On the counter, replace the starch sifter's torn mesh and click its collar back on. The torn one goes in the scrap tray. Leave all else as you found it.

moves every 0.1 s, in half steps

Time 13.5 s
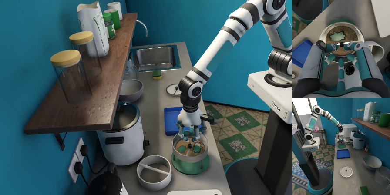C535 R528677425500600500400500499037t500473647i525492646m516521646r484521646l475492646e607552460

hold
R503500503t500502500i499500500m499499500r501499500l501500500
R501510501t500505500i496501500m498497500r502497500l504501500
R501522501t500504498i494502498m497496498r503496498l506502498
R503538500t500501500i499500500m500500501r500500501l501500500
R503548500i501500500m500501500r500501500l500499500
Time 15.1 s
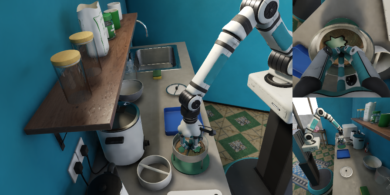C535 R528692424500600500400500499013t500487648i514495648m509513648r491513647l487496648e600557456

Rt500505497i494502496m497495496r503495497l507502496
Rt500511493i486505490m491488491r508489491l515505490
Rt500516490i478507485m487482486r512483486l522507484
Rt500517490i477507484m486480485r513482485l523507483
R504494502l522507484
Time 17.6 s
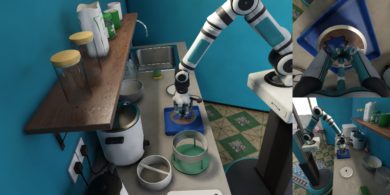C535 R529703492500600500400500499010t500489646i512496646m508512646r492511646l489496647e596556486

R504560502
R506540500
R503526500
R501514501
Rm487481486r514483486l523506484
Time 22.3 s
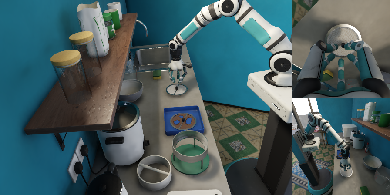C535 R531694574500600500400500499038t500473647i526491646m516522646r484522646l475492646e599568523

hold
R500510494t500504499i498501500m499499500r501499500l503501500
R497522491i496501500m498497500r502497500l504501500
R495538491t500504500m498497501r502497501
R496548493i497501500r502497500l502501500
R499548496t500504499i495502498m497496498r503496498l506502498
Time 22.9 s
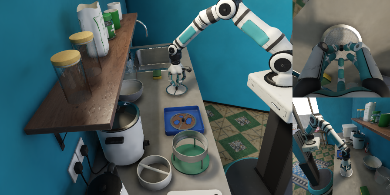C535 R530702572500600500400500500031t500477647i523492646m514520647r486519647l478493646e595572524

R501538499t500501500i500501500m499499500r501499500l501501500
R504528499t500504500i497501500m498497500r502498500l503501500
R506522497t500504501i498501501r502498501l503501501
Rt500504500i497501500m497496500
Rt500505500i496501500m497496500r503497500l504501500
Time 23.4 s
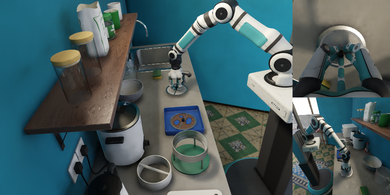C535 R530709572500600500400500500022t500483647i519494646m512516647r488516646l483494647e593576526

Rt500505500i496501500m497496500r503496500l505502500
Rt500505500i496501500m497496500r503496500l505502500
Rt500505500i496501500m497496500r503496500l505502500
Rt500500499i496501500m500499499r500500499l501500499
Rt500500499i496501500m500500499r500500499
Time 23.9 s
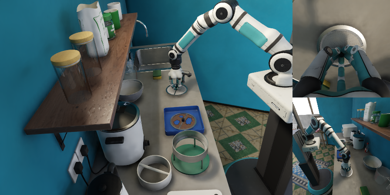C535 R530709572500600500400500500014t500487648i514495647m509512648r491513647l486495648e593576526

Ri495502500
Rt500505498i496502497m495494497r504494497l507503497
R503490500t500511495i488504492m490487492r509487492l516505492
R502476496t500513493i485505489m489485490r511485490l518506489
R503456480
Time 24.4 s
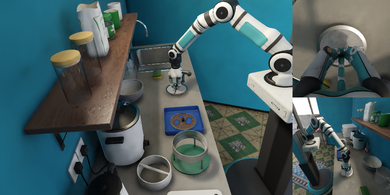C535 R530706572500600500400500500011t500488646i512496646m508511647r492512646l487496647e594575525

R504444460l517506489
R503444436m489485489r510485490
R504454414t500512493i485505490l518506489
R503466401t500514492i483506488m488483487r511483488l520506487
R503474398t500515490i481506486m486482485r512482486l522507485
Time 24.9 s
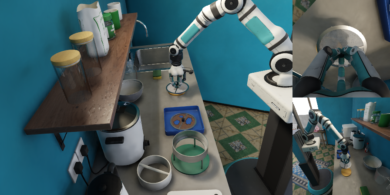C535 R530693553500600501400500499011t500489646i512496646m509511646r492512646l488496647e599562513

R503480398t500516490m486481485r513481486
R503482398i481506487
R501482397l523507485
R501482397
R503482398
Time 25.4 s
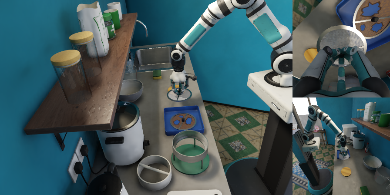C535 R529688525500600501400500499010t500489646i511496646m508511646r492512646l488496647e603554498

R503482398
R503482398
R501482400
R503484401
R503484398
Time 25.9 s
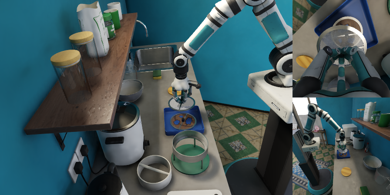C535 R529683497500600501400500500010t500489646i511496646m508511646r492512646l488496647e607549486

R503482398
R504482400i482506488l523507484
R503482401
R501482400
R501482400
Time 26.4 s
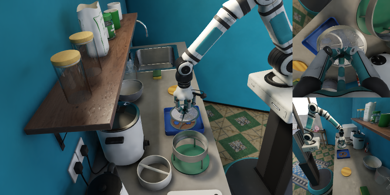C535 R528679471500600501400500500010t500489646i511496646m509511646r492512646l488496647e610547476

R503482401
R503482401
R503484401
R501488400
R503496401
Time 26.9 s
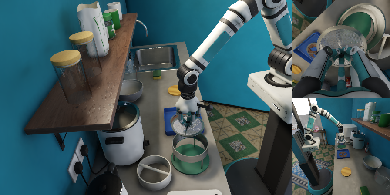C535 R528674442500600501400500500010t500489646i511496646m509511646r492512646l488496647e610548466

R502512415
R502526435i483506489
R502528465
R503524492t501516490r512480485
R503514503
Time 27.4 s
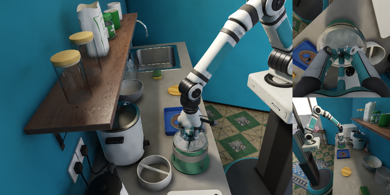C535 R528679424500600501400500499010t500489646i512496646m509511646r492512646l488496647e606553459

hold
hold
R503502503
hold
hold
hold
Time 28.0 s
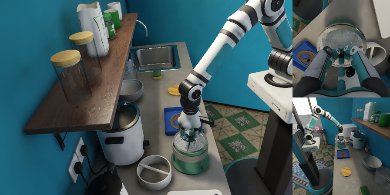C535 R528680424500600500400500499010t500489646i512496646m509511646r492512646l488496647e605553459

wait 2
R503498506t501516490m485481484l524507483
Rt501516490i484506490
hold
Rt501516490
Rt501516490i484505490
Rt501516490
R501510501t501516490
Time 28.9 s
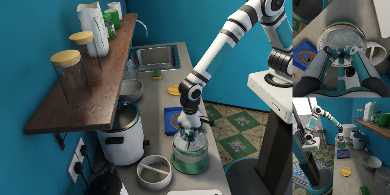C535 R528680425500600500400500499010t500489646i512496646m508511646r492512646l488496646e606553459

R500520500t501516490
R501528499t501516490
R503534500t501516490
R503536503t501516490
R504534504t502516490
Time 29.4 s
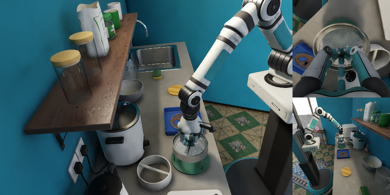C535 R527688424500600500400500499010t500489646i512496646m508511646r492512646l488496646e601556457

R503526503t502516490
R503520503t502516490
Rt502516490
R503502503t502516490
Rt502516490
Rt502516490i485505491
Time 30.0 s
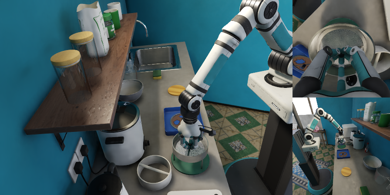C535 R527692424500600500400500499011t500488646i512496646m509511646r492512646l488496646e599558456

Rt501513493i488504493m488484488r510484489l520506487
Rt500505497i495502497m495494496r504493496l508502495
R504500502t500500499i500500499m500501500r499500500l499500500
Rt500499500i501500500
R503500503m500501500r500501500
R503498503t500499500i501500500r500500499l500500499
R503496503t500498499i502499499m501502499r499502499l498499499
R503488503t500493499i506498499m504505499r496505499l494498499
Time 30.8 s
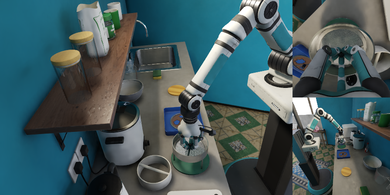C535 R528692424500600500400500499016t500486646i514495646m510513647r491514646l486495646e600557456

R503476503t500490500i509497500m506508499r493508500l490497500
R501458501498500504500t500488501i511497501m507509501r492509501l489497501
R497442500497500506500t500488501i512496501m507510501r493509501l489497501
R489442497493500515500t500489501i512496501m507510501r493509501l489497501
R479454492488500525500t500489500i512496500m507510500r493510500l489497500
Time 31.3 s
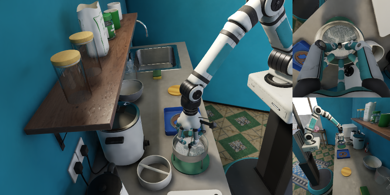C535 R526680424494600497400494500047t500469647i528491646m519525647r481526647l472491647e607552460

R472466488486500529500t500489500i512496500m507510500r493510500l488496500
R465472483485500531500t500489500i512496500m507510500r493510500l488496500
R458474482484500532500t500489500i511496500m507509500r493510500l488496500
R448474480485500531500t500489500i511497500m506509500r493510500l489496500
R436480473489500524500t500489500i511497500m506509500r493510500l489496500
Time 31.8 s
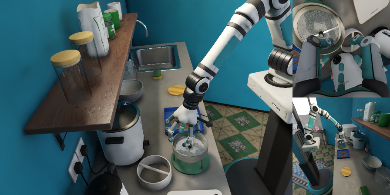C535 R514672418466593484406466502082t500452647i545485647m529539647r471540647l454485647e612548462

R423486465493500515500t500489500i511497500m507510500r493509500l489496500
R419502464500500500500t500489500i512496500m507510500r493509500l489497500
R420518465507500485500t500489500i512496500m507510500r493509500l489497500
R433530473511500476500t500489500i511496500m507510500r493510500l489497500
R450534479512500472500t500489500i511496500m507510500r493510500l489496500
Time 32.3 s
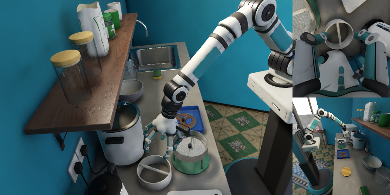C535 R492674409471595486404471502117t500435647i563480647m539554647r460554647l438480647e595561455

R465536486514500471500t500489500i511496500m507509500r493510500l489496500
R476538489515500472500t500489499i511496499m507509499r493509499l489496499
R486542494513500473500t500488499i511497499m507509499r493509499l489496499
R493542498511500476500t500488500i511497500m507509500r493509500l489496500
R499534501506500486500t500491500i510497500m505508500r495507500l490497500
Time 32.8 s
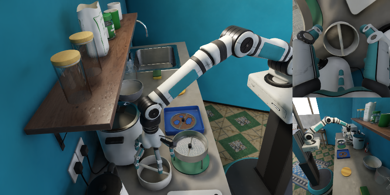C535 R485685406497600499400497499154t500416647i580474646m550568647r449570646l421474647e579585447

R503524503503500494500t500494500
R507512504
R506506503l499500500
hold
hold
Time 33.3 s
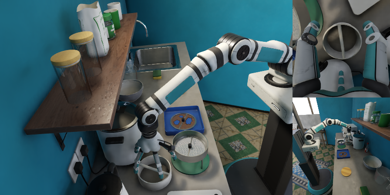C535 R485689406500600500400500499158t500410647i586472646m553573647r447573646l414472647e577589447

hold
R504512502
R503524500
R503540500
R504550502
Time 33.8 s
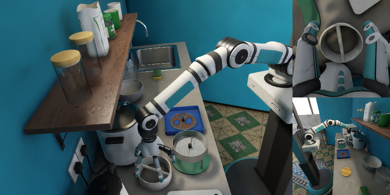C535 R484695405500600500400500499158t500410647i586472646m553573647r447573646l414472647e576592446

R506552503
R506546503t500502500i498501500m499498500r501498500l502501500
R507534504t500506500i494502500m497495500r503496500l505502500
R507524504t500509500i491503500m495493500r505493500l508502500
Rt500510500i490503500m495492500r506492500l509503500
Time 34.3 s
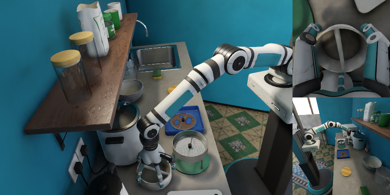C535 R485705405500600500400500499150t500417647i578475647m548567647r451567647l421474647e574598445

R504502504500500500500t500509500i490503500m494492500r506492500l510503500
Rt500505500i499500500m499500500r501500500l499500500
Rt500513503i474509503m484478503r516478503l525508503
Rt500533503i447517496m468455497r533455497l553517497
Rt500549498i430523484m456439485r545439485l571523485
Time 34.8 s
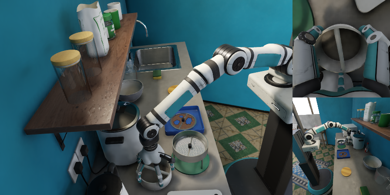C535 R484705405501600500400501499142t500421648i574475647m546564647r453564647l425475647e574599445

R506498503
R506490503r544441485
R506476503i431524484
R507452504
R508432506
R511414506
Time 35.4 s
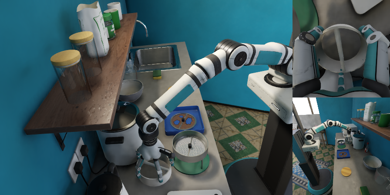C535 R485696405500600500400500499142t500421648i574475647m546564647r453564647l425475647e576593446

R513404507
R518402510
R525404512
R536408518
R550416524i431525484m458440485
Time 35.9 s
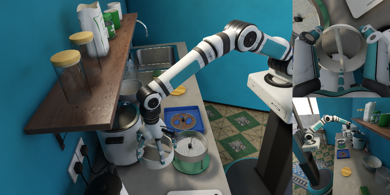C535 R489672407500600500400500499142t500422648i574475647m546564647r453564647l425475647e584576449

R566438532
R580464538
R589488542500500500500
R591506544
R591518544
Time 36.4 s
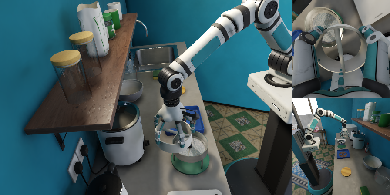C535 R511662417499600500400499499142t500422648i574475647m546564647r453564647l425475647e601556457

R587526542m459439485
R571536535
R554542526
R531534515
R511522506
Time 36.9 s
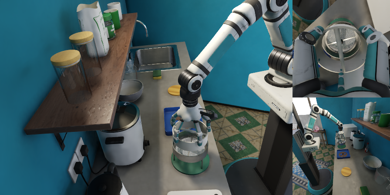C535 R527670424500600500400500499142t500422648i574475647m546564647r453564647l425475647e610550461

R504512504
R503506503
hold
R503500503
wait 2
R503506500
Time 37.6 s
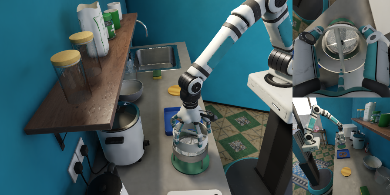C535 R528673425500600500400500499142t500422648i574475647m546564647r453564647l425475647e609550461

R503514500
R501518501t500547497i431526483m459439484
R503520503
R503518503
R504514502
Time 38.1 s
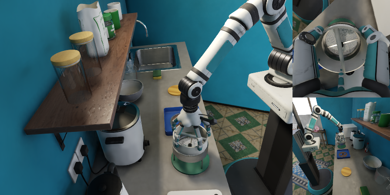C535 R528678424500600500400500499142t500422648i574475647m546564647r453564647l425475647e606552460

R504508502
R503502503
hold
hold
R503506503
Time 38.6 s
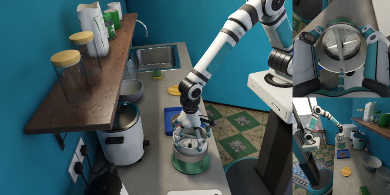C535 R528679424500600500400500499142t500422648i574475647m546564647r453564647l425475647e606552459

R503516503
R503524503
R504526502
R504524502
R503518503i431527483m460438484
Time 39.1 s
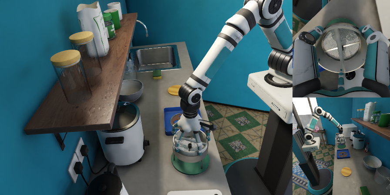C535 R528684424500600500400500499142t500422648i574475647m546564647r453564647l425475647e603554458

R504520504
R503528503
R503534503t500548497i431523484m457441485
R504538504
hold
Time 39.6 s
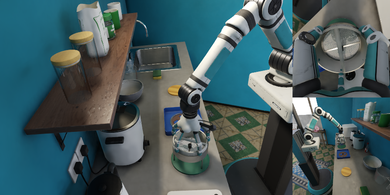C535 R527685424500600500400500499142t500421648i574475647m546564647r453564647l425475647e602555457

hold
R505532506
R505526506
R505516506
R505508506
R507502507
